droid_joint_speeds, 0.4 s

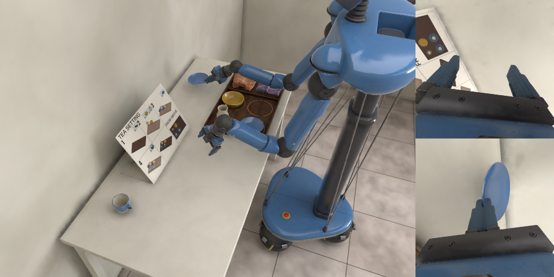R joints 0 20 81 0 -49 90, 736 -216 76, 79 0 -62, 62 -1 79, 4. L joints 20 9 116 17 -102 43, 530 316 114, 43 -14 -89, -73 53 -44, 94. Torso joints 651. Base. Camera 87 1352 1306, 27 -64 -72, -93 -37 -2

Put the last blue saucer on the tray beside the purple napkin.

[0.01, 0.01, -0.02, 0.00, 0.01, -0.01, 1.00, -0.02, 0.00, 0.00, -0.01, 0.00, 0.01, 0.00, 0.000, 0.006, -0.006, -0.026]
